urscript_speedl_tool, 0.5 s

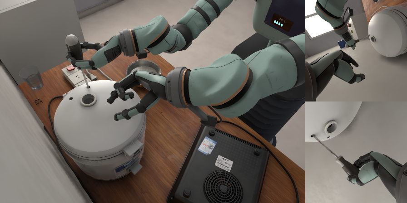R -184 388 436, -92 9 39, -39 7 -92, 23, tips 12 20 104, 19 57 105, 5 56 105. L -65 351 247, -81 47 -36, 41 0 -91, 15, tips 13 -20 104, 13 -59 105, 5 -37 62. Camera 778, 1 80 59, 100 -1 0

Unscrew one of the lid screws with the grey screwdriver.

speedl(in_tool([0.001, -0.013, -0.004, -0.67, -0.05, -0.01]), a=5) # right
rq_move(228) # right
set_thumb([0.000, 0.000, 0.000]) # right
set_index([0.000, 0.000, 0.000]) # right
set_middle([0.000, 0.000, 0.000]) # right
speedl(in_tool([0.000, -0.001, 0.000, 0.00, 0.00, 0.00]), a=5) # left
rq_move(207) # left
set_thumb([0.000, 0.000, 0.000]) # left
set_index([0.000, 0.000, 0.000]) # left
set_middle([0.000, 0.000, 0.000]) # left
